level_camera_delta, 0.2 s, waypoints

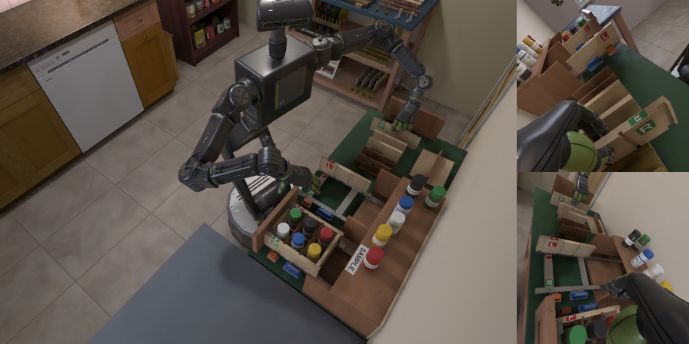R 125 949 658, 0 100 1, 98 0 22, 96, tips 15 -12 123, 21 106 124, 4 106 125, -13 107 122, -28 104 102. L 622 1116 1103, -1 100 0, 61 1 80, 8, tips 17 -38 125, 23 -61 125, 3 -61 126, -10 -40 66, -21 -39 60. Base. Camera 1213, 0 79 61, 100 1 0

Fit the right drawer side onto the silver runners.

R500500500 L494462496500500500492t504466483i498518493m501513494r500500500l500500500 B500500500
